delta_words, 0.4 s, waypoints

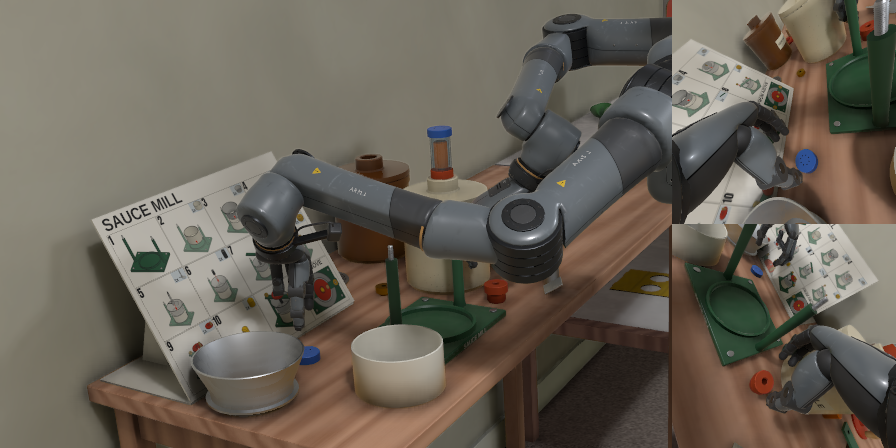R 214 579 1638, 1 99 13, -100 0 6, 54, tips 17 11 124, 27 82 125, 6 82 125, -13 40 67. L -107 577 1460, 0 100 0, -5 0 -100, 57, tips 17 -10 124, 27 -83 125, 6 -84 124, -13 -40 67. Camera 660, -3 29 96, 100 9 0

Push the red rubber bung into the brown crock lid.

R left 1 down 45 ccw 1 open 1t500499500i500500500m500499500r500500500 L right 0 open 1t500500500i500500500m500501500r500500499
